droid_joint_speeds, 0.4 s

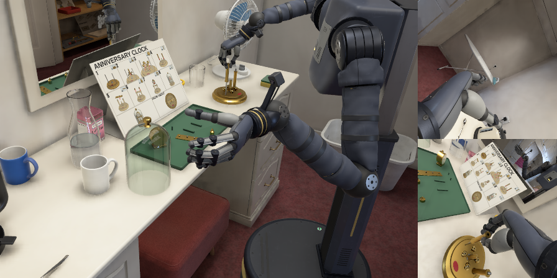R joints 99 103 -120 119 74 -33 4, 410 -430 171, 6 0 -100, 96 29 5, 3, tips 15 37 124, 24 55 125, 6 54 125, -10 43 56, -22 41 51. L joints -10 24 33 130 -20 -52 138, 447 562 390, 97 20 12, 19 -98 10, 96, tips 15 12 123, 21 -106 124, 4 -106 125, -13 -107 122, -28 -104 102. Torso joints 738. Camera 373 1229 762, 5 -86 -51, -99 -9 5

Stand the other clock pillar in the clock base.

[-0.15, -0.17, -0.25, -0.14, -0.31, 0.38, 0.26, 1.00, 0.000, 0.000, 0.000, 0.000, 0.000, 0.000, 0.000, 0.000, 0.000, 0.000, 0.000, 0.000, 0.000, 0.000, 0.000, 0.00, 0.00, 0.00, 0.00, 0.00, 0.00, 0.00, 0.00, 0.000, 0.000, 0.000, 0.000, 0.000, 0.000, 0.000, 0.000, 0.000, 0.000, 0.000, 0.000, 0.000, 0.000, 0.000, 0.000]
